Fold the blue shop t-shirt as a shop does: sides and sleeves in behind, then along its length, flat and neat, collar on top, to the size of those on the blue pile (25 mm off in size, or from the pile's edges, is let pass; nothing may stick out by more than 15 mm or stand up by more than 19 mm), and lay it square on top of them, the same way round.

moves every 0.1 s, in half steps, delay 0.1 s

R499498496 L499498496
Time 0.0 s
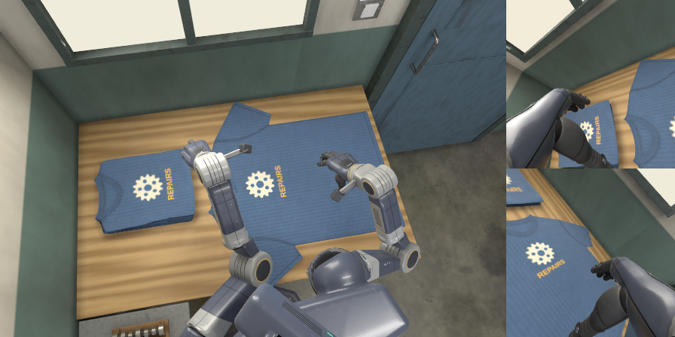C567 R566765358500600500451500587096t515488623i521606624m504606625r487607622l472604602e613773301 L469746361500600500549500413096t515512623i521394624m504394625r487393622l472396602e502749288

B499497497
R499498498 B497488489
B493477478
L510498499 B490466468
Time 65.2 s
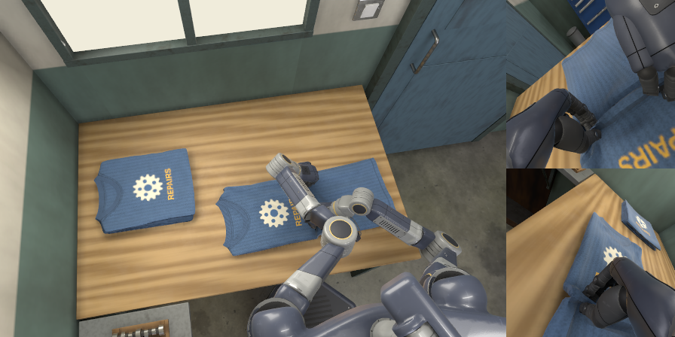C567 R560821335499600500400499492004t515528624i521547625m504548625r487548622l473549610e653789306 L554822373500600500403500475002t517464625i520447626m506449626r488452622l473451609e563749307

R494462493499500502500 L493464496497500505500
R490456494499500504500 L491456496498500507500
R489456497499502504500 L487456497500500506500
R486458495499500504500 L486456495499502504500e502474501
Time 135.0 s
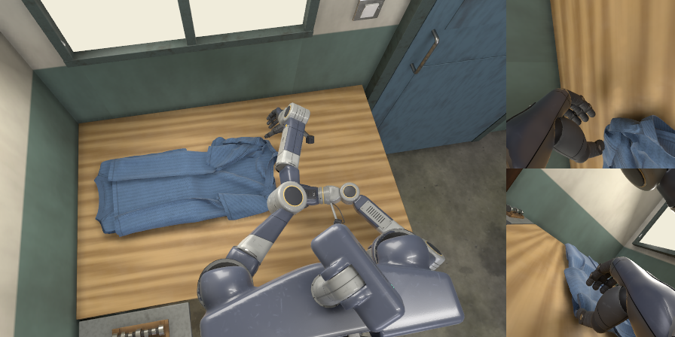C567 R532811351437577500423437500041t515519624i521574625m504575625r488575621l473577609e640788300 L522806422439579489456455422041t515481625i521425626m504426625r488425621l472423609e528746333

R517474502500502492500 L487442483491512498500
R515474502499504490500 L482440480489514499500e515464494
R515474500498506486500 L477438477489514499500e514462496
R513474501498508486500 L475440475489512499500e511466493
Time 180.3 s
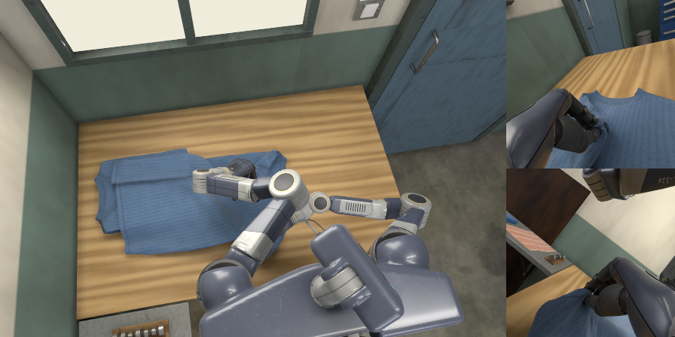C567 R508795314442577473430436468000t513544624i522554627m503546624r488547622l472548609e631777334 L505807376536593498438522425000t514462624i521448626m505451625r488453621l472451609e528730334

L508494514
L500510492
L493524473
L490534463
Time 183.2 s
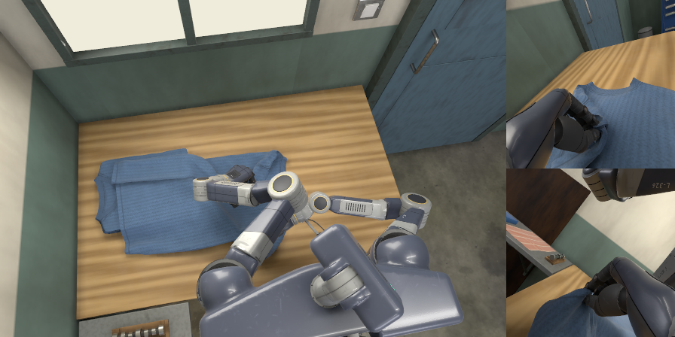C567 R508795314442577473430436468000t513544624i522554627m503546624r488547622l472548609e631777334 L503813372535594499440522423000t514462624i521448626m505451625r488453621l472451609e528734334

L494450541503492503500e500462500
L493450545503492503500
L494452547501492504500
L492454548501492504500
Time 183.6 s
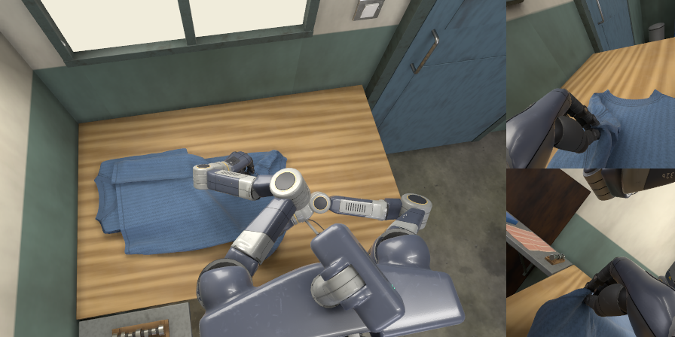C567 R508795314442577473431436468000t513544624i522554627m503546624r488547622l472548609e631776334 L502804380533595502444521420000t514462624i521448626m505451625r488453621l472451609e528728334

L492458550503490503500
L491462552503490503500e490476503
L491466552501492502500
L489470552499490502500
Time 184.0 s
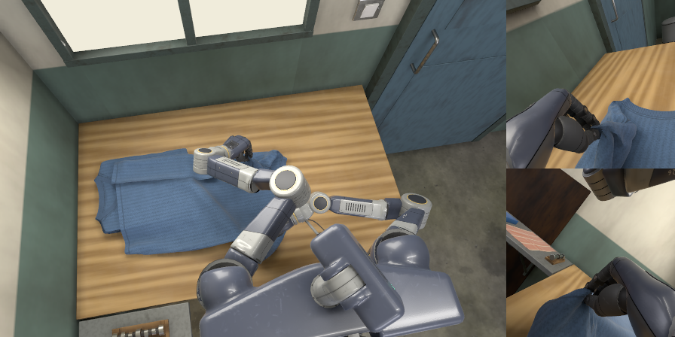C567 R508795314442577473430436468000t513544624i522554627m503546624r488547622l472548609e631777334 L500795392530595505449520417000t514462624i521448626m505451625r488453621l472451609e528723334

L487474555499490504500
L486474557499490502500
L485476560497488503500e473496515
L483478560497488503500e471498516
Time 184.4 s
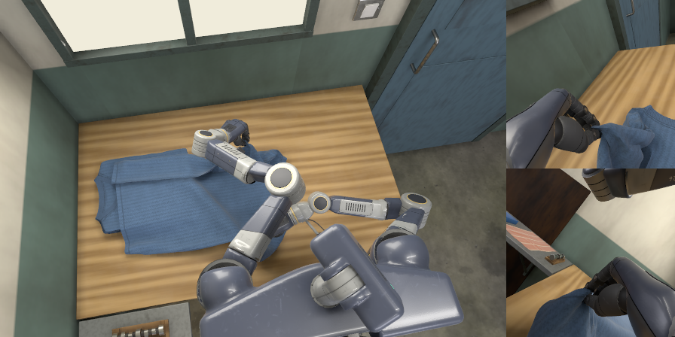C567 R508795314442577473430436468000t513544624i522554627m503546624r488547622l472548609e631777334 L496789407527596505456517412000t514462624i521448626m505451625r488453621l472451609e523722336

L484482558499490502500e471504516
L485486553499490502500
L487490545499492502500
L490494534501494502500
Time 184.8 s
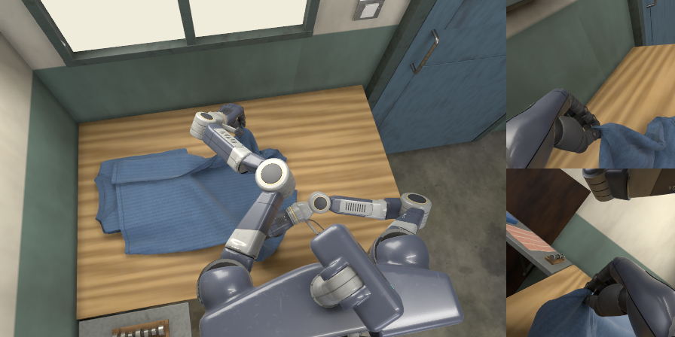C567 R508795314442577473430436468000t513544624i522554627m503546624r488547622l472548609e631777334 L494786418525597504461514409000t514462624i521448626m505451625r488453621l472451609e518722339

L493494520
L495496512500498500500
hold
hold
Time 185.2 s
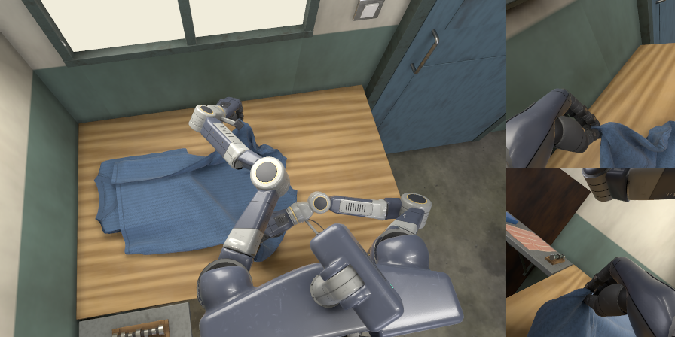C567 R508795314442577473430436468000t513544624i522554627m503546624r488547622l472548609e631777334 L492786423525597504463513408000t514462624i521448626m505451625r488453621l472451609e515724341

L499498498
hold
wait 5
L498498499
L494498500
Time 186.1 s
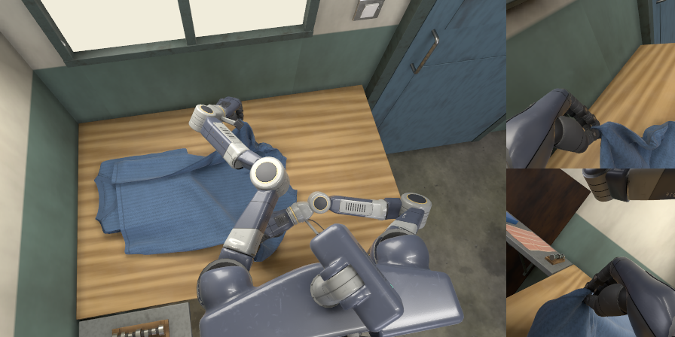C567 R508795314442577473430436468000t513544624i522554627m503546624r488547622l472548609e631777334 L492786423525597505463514408000t514462624i521448626m505451625r488453621l472451609e515724341

L488498501
L482498503500498500500
L478496504
L476496504
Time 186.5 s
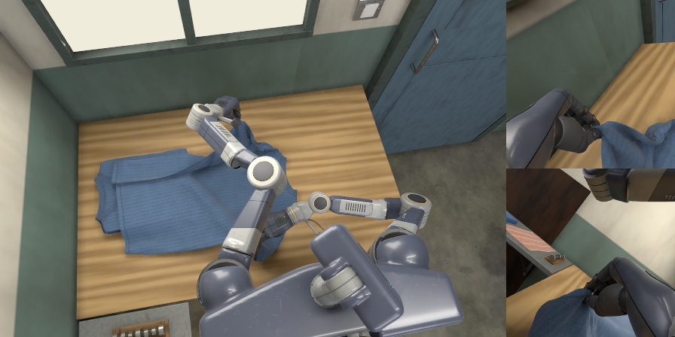C567 R508795314442577473430436468000t513544624i522554627m503546624r488547622l472548609e631777334 L489786424525597505464513408000t514462624i521448626m505451625r488453621l472451609e513724341

L472496503500498500500e473498509
L472496503
L471496501500498500500
L475498500
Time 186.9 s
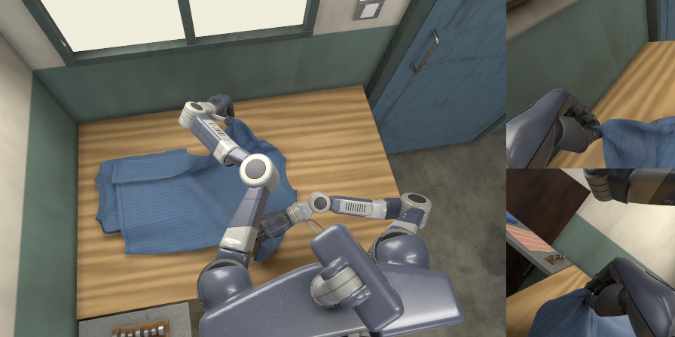C567 R508795314442577473430436468000t513544624i522554627m503546624r488547622l472548609e631777334 L482785425525597505465513407000t514462624i521448626m505451625r488453621l472451609e507724343

L481498499500498500500
L486500495
L497500488500498500500
L507502478
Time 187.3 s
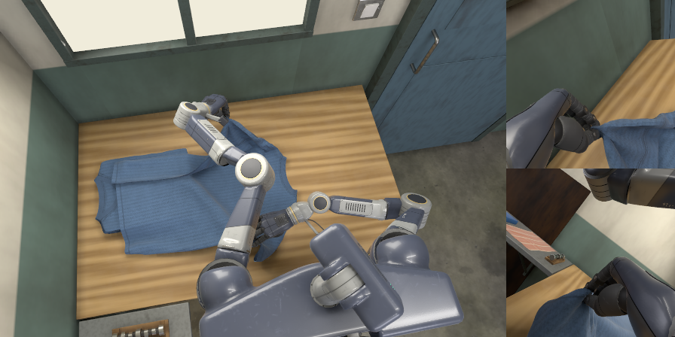C567 R508795314442577473430436468000t513544624i522554627m503546624r488547622l472548609e631777334 L479785425525597505466513407000t514462624i521448626m505451625r488453621l472451609e505725344

L517506462
L522510449501500498500e538486486
L522512443501502496500
L518512442501506498500
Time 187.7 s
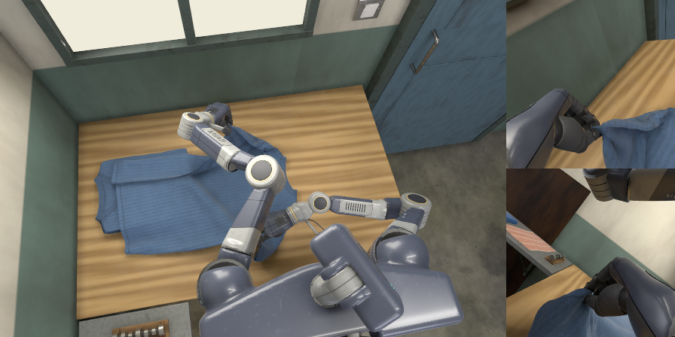C567 R508795314442577473430436468000t513544624i522554627m503546624r488547622l472548609e631777334 L483787416526596506467514407000t514462624i521448626m505451625r488453621l472451609e512723342

L514512443502508499500
L514512441502510499500
L515514440501510498500e518498491
L515516440501510498500e516498492
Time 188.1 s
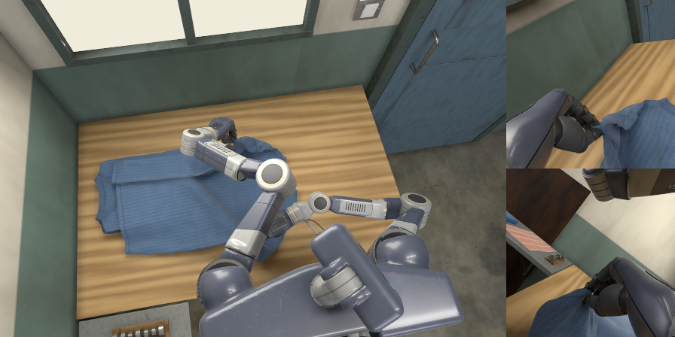C567 R508795314442577473430436468000t513544624i522554627m503546624r488547622l472548609e631777334 L487790404527596506461516409000t514462624i521448626m505451625r488453621l472451609e519722339

L517520440501510498500e516500492
L519524439501510498500e516504492
L521530439503512497500e515514494
L523536438503514497500e515518494
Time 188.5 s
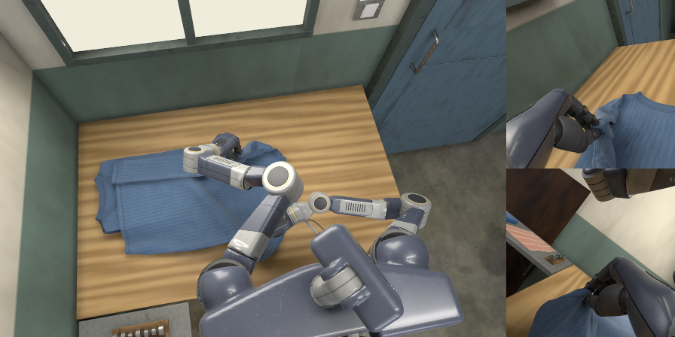C567 R508795314442577473430436468000t513544624i522554627m503546624r488547622l472548609e631777334 L491795391529596506455519413000t514462624i521448626m505451625r488453621l472451609e523722337

L525540444503514497500e510522497
L522540449503512497500e510526497
L519540454501510498500e506526498
L519540460499508498500e502524499
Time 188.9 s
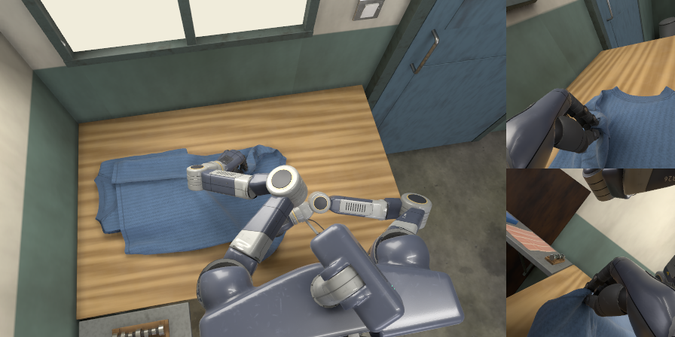C567 R508795314442577473430436468000t513544624i522554627m503546624r488547622l472548609e631776334 L496804379531595506447522418000t514462624i521448626m505451625r488453621l472451609e526726335

L518536466499508496500
L515536469499508496500
L512532474499506498500
L511528479499506498500
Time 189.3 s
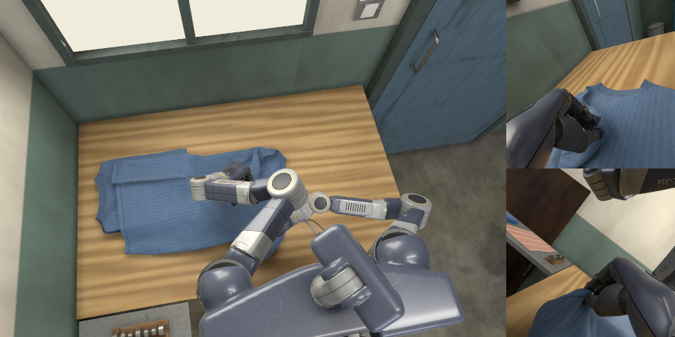C567 R508795314442577473430436468000t513544624i522554627m503546624r488547622l472548609e631777334 L500812372533594503443523421000t514462624i521448626m505451625r488453621l472451609e527732335

L508524483499504498500
L507520486499504498500
L506516490499504498500
L504514493
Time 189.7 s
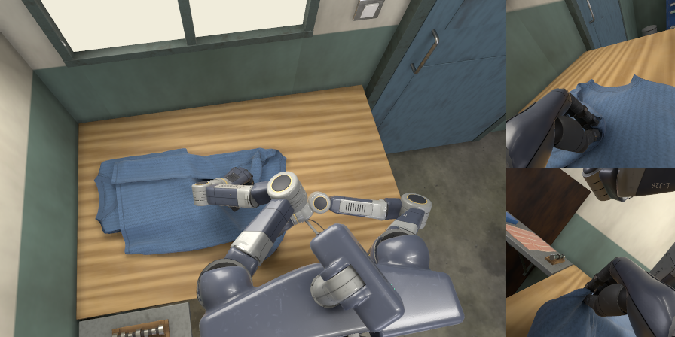C567 R508795314442577473430436468000t513544624i522554627m503546624r488547622l472548609e631777334 L502818369535594502441523423000t514462624i521448626m505451625r488453621l472451609e527736335

L503508495
L501504496
hold
hold
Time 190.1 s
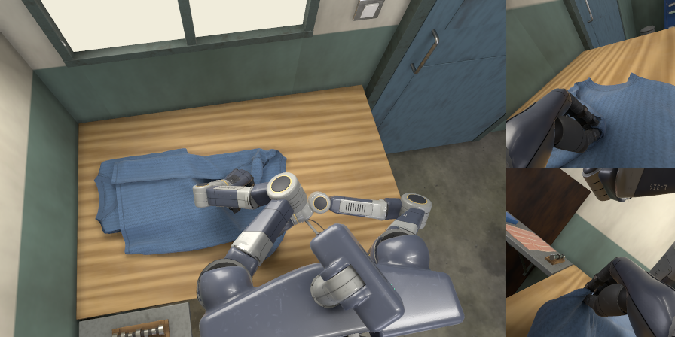C567 R508795314442577473430436468000t513544624i522554627m503546624r488547622l472548609e631777334 L503819368535594502441524423000t514462624i521448626m505451625r488453621l472451609e527738335

hold
L498500494
L496500491
L495502489
L495502487e491502504
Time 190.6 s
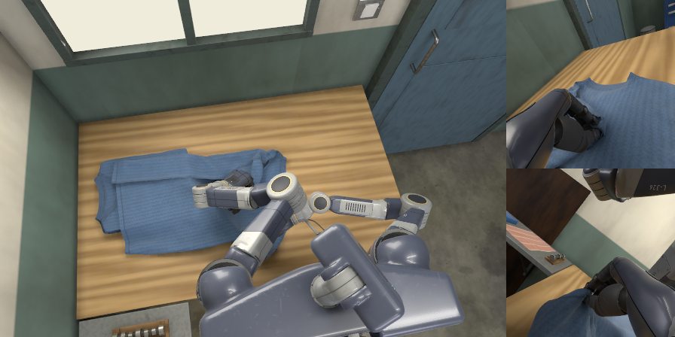C567 R508795314442577473430436468000t513544624i522554627m503546624r488547622l472548609e631777334 L502819367535594502441524423000t514462624i521448626m505451625r488453621l472451609e527738335

L495502487e491502504
L496502491e493502504
L496500493
L497498497500502500500
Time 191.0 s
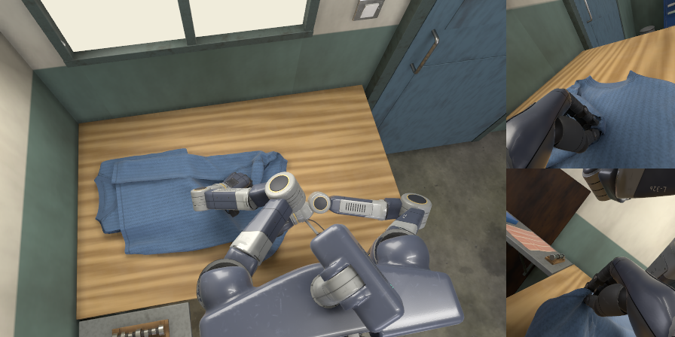C567 R508795314442577473430436468000t513544624i522554627m503546624r488547622l472548609e631777334 L501820365535594502441524423000t514462624i521448626m505451625r488453621l472451609e526738335

L499500498
hold
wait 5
Lt505465482i497522489m500509494r500499500l500499500
Lt503481492i499507497m499499498r499491501l498492501
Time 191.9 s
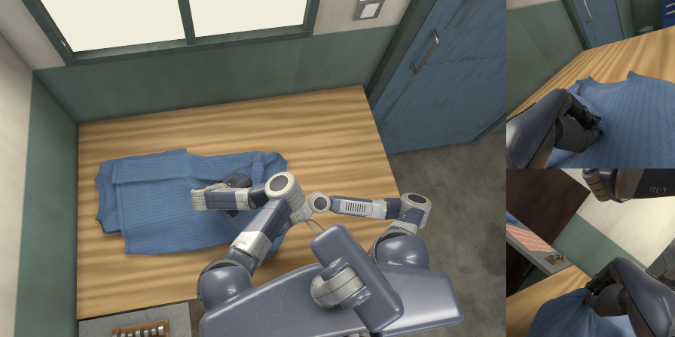C567 R508795314442577473430436468000t513544624i522554627m503546624r488547622l472548609e631777334 L501820365535594501440524424000t514462624i522448626m504451625r488453621l472450609e526738335

Lt501505499i499490500m500486500r499481501l499481501
Lt501517501i499486499m501481501r499479500l500479500
Lt501522502i499481499m501484500r501486500l501486499
Lt500516501i500486499m500487500r501490500l501493499
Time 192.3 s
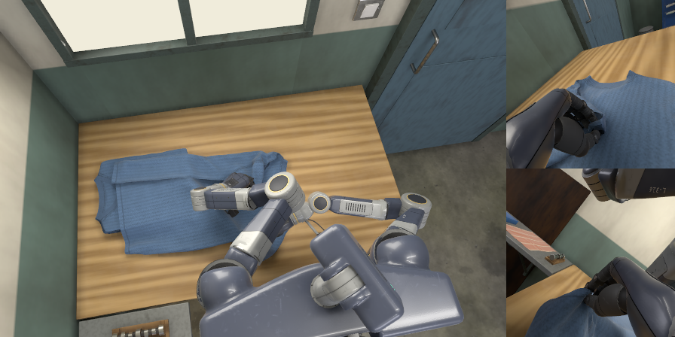C567 R508795314442577473430436468000t513544624i522554627m503546624r488547622l472548609e631777334 L501820365535594501440524424025t515474624i521434626m504434625r487432622l471430610e526739335

Lt500505500i500493500m500494500l501495499
Li500499500l501497500
Li500501500
hold
L499498496
L497498495
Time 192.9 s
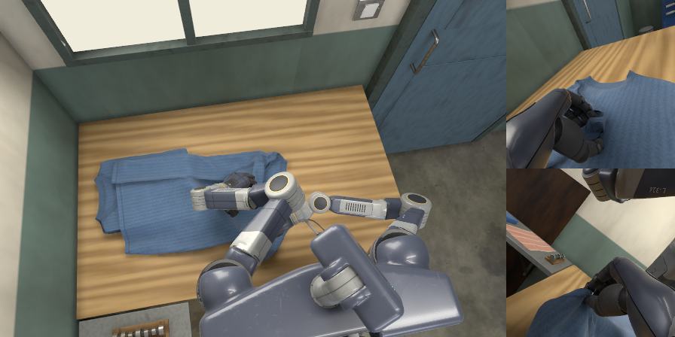C567 R508795314442577473430436468000t513544624i522554627m503546624r488547622l472548609e631777334 L501820365535594501440524424037t515479624i521428625m504428625r488427622l472425609e526739335

L496500493
L495500487
L494500483
L494500483
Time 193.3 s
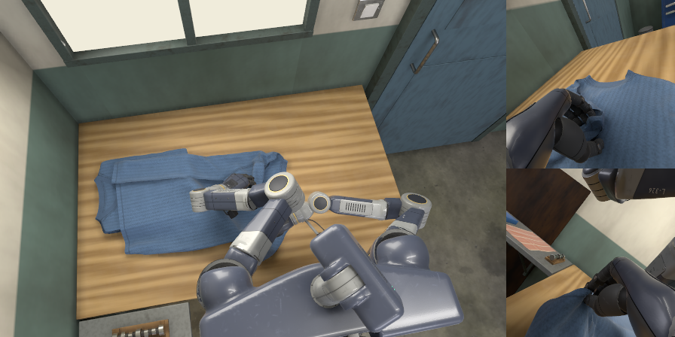C567 R508795314442577473430436468000t513544624i522554627m503546624r488547622l472548609e631777334 L501820364535594501440524424036t515479624i521428625m504428625r488427622l472425609e526739335

L493500481
L493500481
L493500481
L492500484
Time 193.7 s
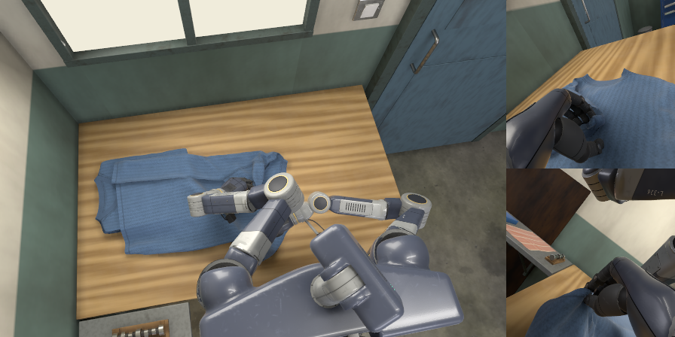C567 R508795314442577473430436468000t513544624i522554627m503546624r488547622l472548609e631777334 L499820360535594501440524424036t515479624i521428625m504428625r488427622l472425609e525740336

L494500485
L496496491
L497488495501500502500
L497480495502500501500
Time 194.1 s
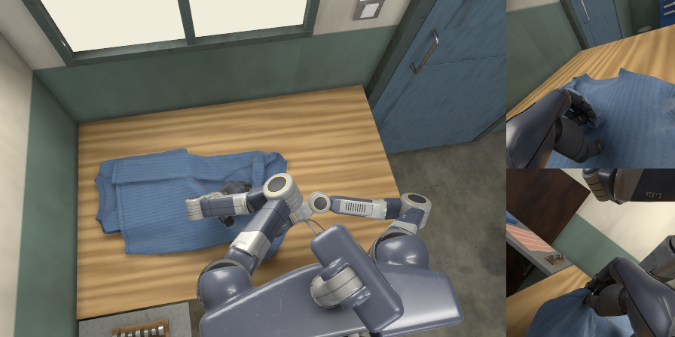C567 R508795314442577473430436468000t513544624i522554627m503546624r488547622l472548609e631777334 L498820357535594501440524424036t515479624i521428625m504428625r488427622l472425609e525741336

L496472493502500501500e502480501
L491464490505500503500
L487460491505498505500
L483458492503498505500
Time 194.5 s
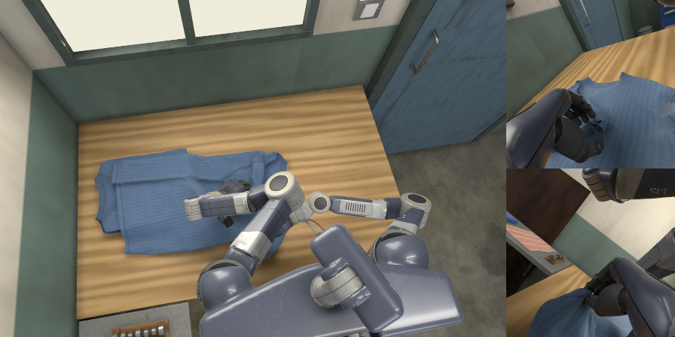C567 R508795314442577473430436468000t513544624i522554627m503546624r488547622l472548609e631777335 L497814356533594504440524424036t515479624i521428625m504428625r488427622l472425609e526738336

L475454492502496506500
L463452493498492507500e490470509
L451452496496488507500e473450515
L444452498496488507500e457436519
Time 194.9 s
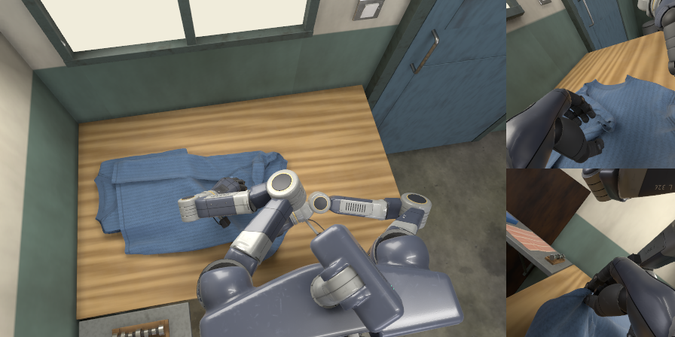C567 R508795314442577473431436468000t513544624i522554627m503546624r488547622l472548609e631777335 L491805355528596506441522422036t515479624i521428625m504428625r488427622l472425609e526733336

L437454498496488507500e451430519
L431456497496488507500e446434516
L427460496496488507500e448456514
L424464495496488507500e454480512
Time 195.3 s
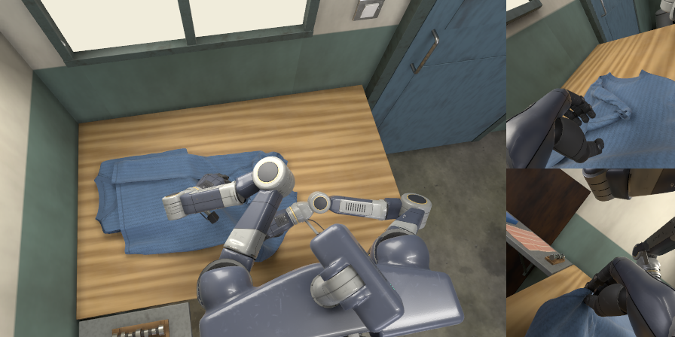C567 R508795314442577473431436468000t513544624i522554627m503546624r488547622l472548609e631777334 L477795355523597505448516416036t515479624i521428625m504428625r488427622l472425609e515718340

L424470495496488507500e458494513
L426478492496488507500e451484511
L427484490496488507500e444470506
L431488489498488507500e448482505
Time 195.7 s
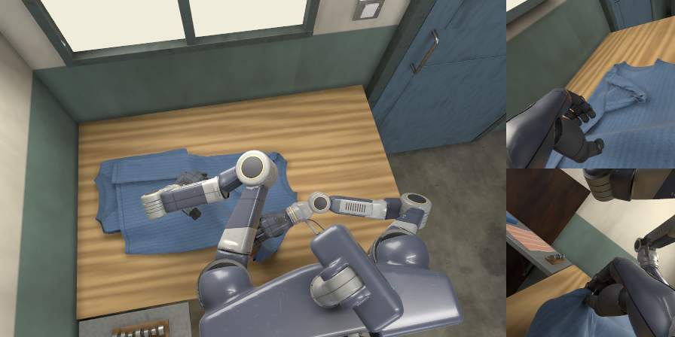C567 R508795314442577473430436468000t513544624i522554627m503546624r488547622l472548609e631777334 L460788354517599504456511411036t515479624i521428625m504428625r488427622l472425609e504714342

L432490487498488507500e454500508
L431492487498486507500e454508508
L431494487498486507500e454508506
R501500498 L430496485500486506500e449508503
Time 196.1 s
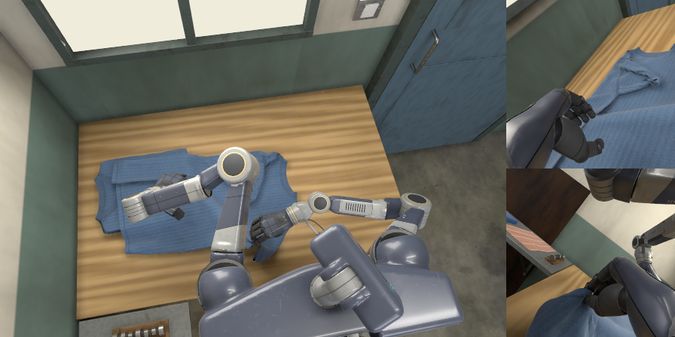C567 R508795314442577473430436468000t513544624i522554627m503546624r488547622l472548609e631777334 L444786351512599503464507407036t515479624i521428625m504428625r488427622l472425609e493713344

L428494486499486504500e449508503
L428494486497486505500e451506500
L428496486498486507500e452506498
L428498486500486506500e451506496
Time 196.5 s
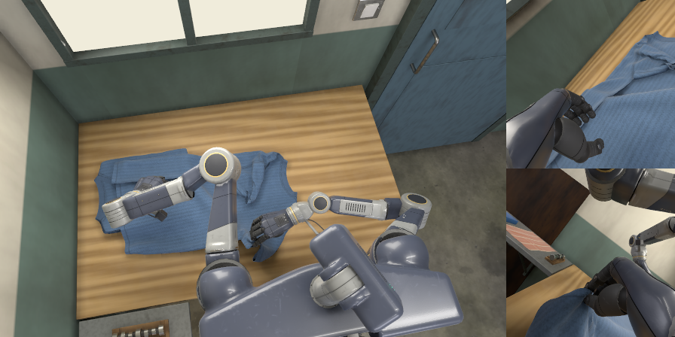C567 R508795314442577473430436468000t513544624i522554627m503546624r488547622l472548609e631777334 L428785348508600502474504404036t515479624i521428625m504428625r488427622l472425609e482714344

L431496487500488506500
L437496487499490504500
L443498488499490504500
L450498490499490504500
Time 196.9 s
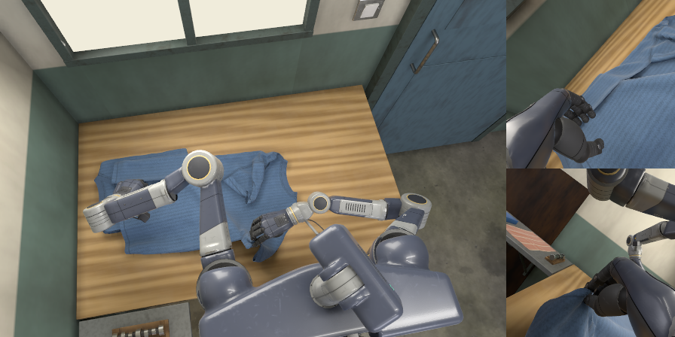C567 R508795314442577473430436468000t513544624i522554627m503546624r488547622l472548609e631777334 L413785346504600502483502401036t515479624i521428625m504428625r488427622l472425609e471716343

L459498492499492504500e473502492
L469498492499494504500
L478498493
L486498495501498502500
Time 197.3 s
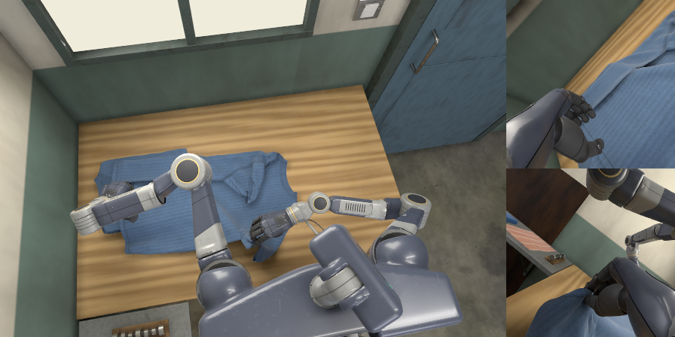C567 R508795314442577473430436468000t513544624i522554627m503546624r488547622l472548609e631777334 L402785344501600501489501401036t515479624i521428625m504428625r488427622l472425609e463717341

L493498496
L498498499500498500500
hold
hold
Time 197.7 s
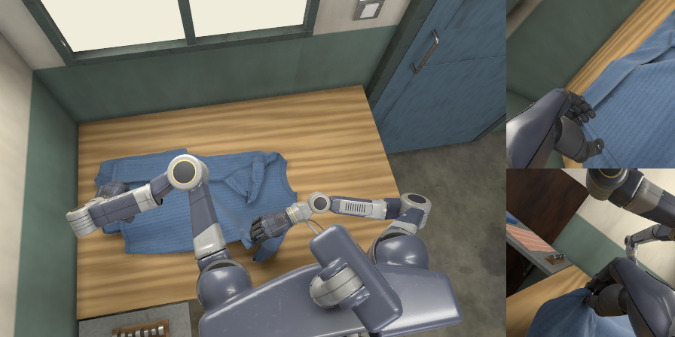C567 R508795314442577473430436468000t513544624i522554627m503546624r488547622l472548609e631777334 L400785343501600501491501400036t515479624i521428625m504428625r488427622l472425609e463717341

hold
hold
hold
L504496499
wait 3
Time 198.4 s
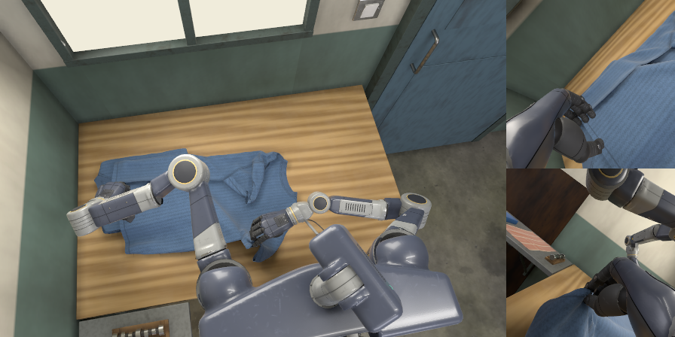C567 R508795314442577473430436468000t513544624i522554627m503546624r488547622l472548609e631777334 L401784344501600501491501400036t515479624i521428625m504428625r488427622l472425609e463717341

hold
L501500496t500501500i500499500m500499500r500499499l500499500
L502502491t500503500i500497500m500497500r500497499l500497500
L501506487500498500500
L500514477500494500500r500498500
L499520465501492502500
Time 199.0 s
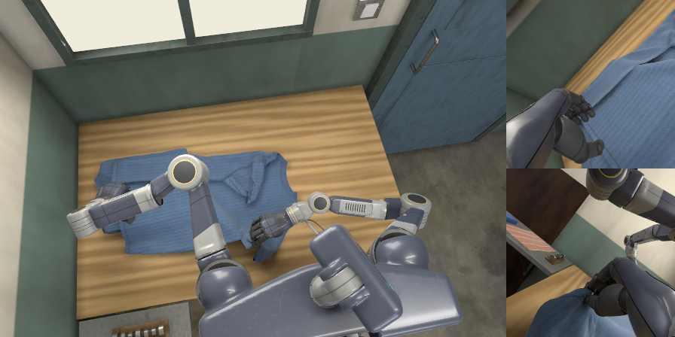C567 R508795314442577473430436468000t513544624i522554627m503546624r488547622l472548609e631777334 L401786342501600501492501400041t515481624i521425625m504425625r488424621l472423609e462718341

L499524457501490502500e484508496
L498528451500488500500e480512495
L497532449500488500500e478516493
L497532449500490500500e478516493
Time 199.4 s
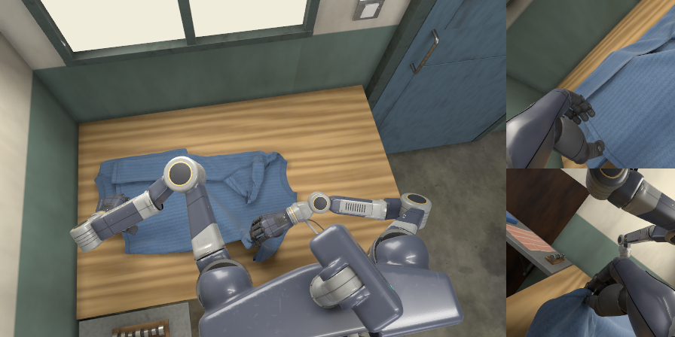C567 R508795314442577473430436468000t513544624i522554627m503546624r488547622l472548609e631777334 L400791334500600501499501400042t515482624i521425625m504425625r488424621l472423609e459720340

L500530451500490500500e478520493
L500530451500488500500e477518491
L498530451500488500500e477518491
L498530451500490500500e472518487
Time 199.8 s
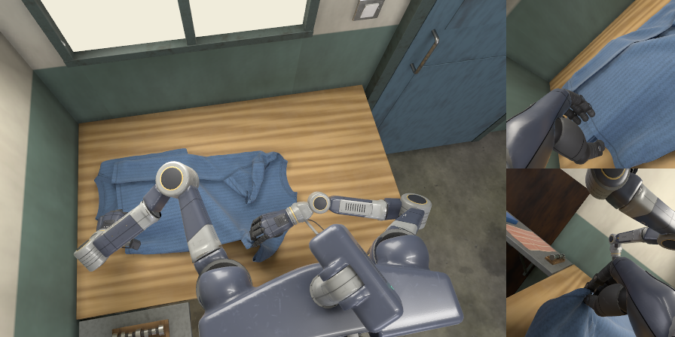C567 R508795314442577473430436468000t513544624i522554627m503546624r488547622l472548609e631777334 L399798323500600501507501400042t515482624i521425625m504425625r488424621l472423609e454724338

L499526455500490500500
L500522461500490500500
L499514473
L500510484498496501500
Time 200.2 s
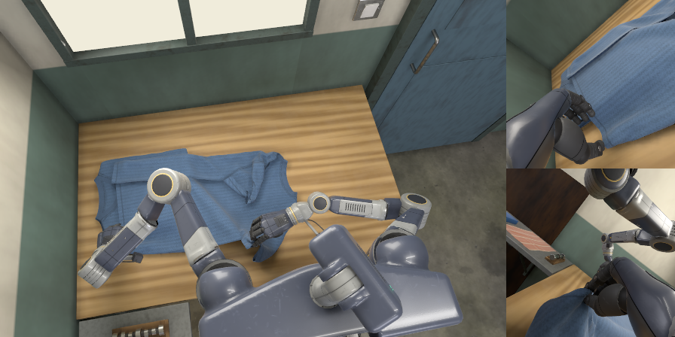C567 R508795314442577473430436468000t513544624i522554627m503546624r488547622l472548609e631777334 L399805313500600501516501401042t515482624i521425625m504425625r488424621l472423609e447729335

L502504491
L503500497500500500500
hold
hold
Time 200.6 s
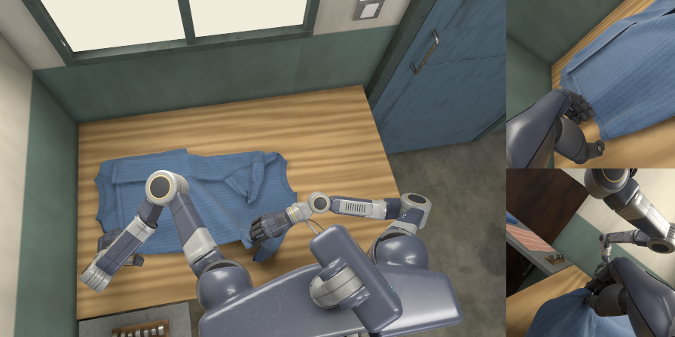C567 R508795314442577473430436468000t513544624i522554627m503546624r488547622l472548609e631777334 L399806311500600501517501401042t515482624i521425625m504425625r488424621l472423609e447729335

L499502498t500496500i500503500m500503500r500503500l500502500
L500510500t500494500i500502500m500501500r500504500l500504500
L502520499t501483497i500508499m500505499l500503500
L502526499t500496500i500502500m500502500
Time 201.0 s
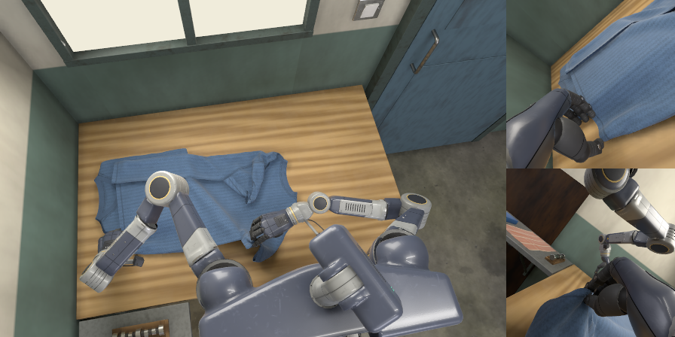C567 R508795314442577473430436468000t513544624i522554627m503546624r488547622l472548609e631777334 L399808312500600501517501401036t515477624i521427625m504426625r488427621l472425609e447730335

L500530500t501487497i500508499m500505499e495512495
L500532500t499508501i500498500m500500501
L500530500
L502528499t499510502i500496501
